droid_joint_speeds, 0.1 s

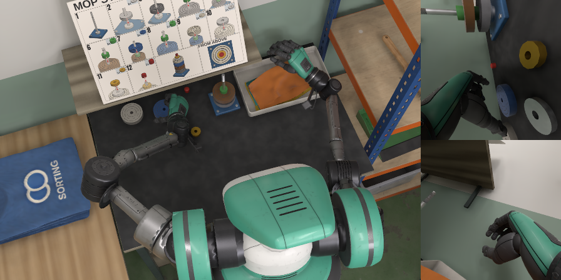R joints 46 5 5 46 115 -58 -104, 710 -119 134, 62 71 -34, 27 21 94, 20, tips 15 29 124, 21 64 125, 4 65 125, -12 64 122, -28 67 109. L joints 99 49 -123 102 11 -52 44, 609 256 46, 48 60 -65, -78 62 0, 68, tips 15 10 124, 15 -103 124, 6 -43 74, -10 -40 66, -22 -39 59. Torso joints 247. Base. Camera -278 143 1709, 41 -1 -91, -12 -99 -4

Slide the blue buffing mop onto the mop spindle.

[0.00, 0.00, 0.00, -0.03, 0.00, -0.01, -0.02, 0.79, 0.000, 0.000, 0.000, 0.000, 0.000, 0.000, 0.000, 0.000, 0.000, 0.000, 0.000, 0.000, 0.000, 0.000, 0.000, -0.11, -0.09, -0.06, -0.22, -0.13, 0.13, 0.15, 0.29, 0.000, 0.000, 0.000, 0.000, 0.000, 0.000, 0.000, 0.000, 0.000, 0.000, 0.000, 0.000, 0.000, 0.000, 0.000, 0.004, 0.000, 0.000, 0.00]
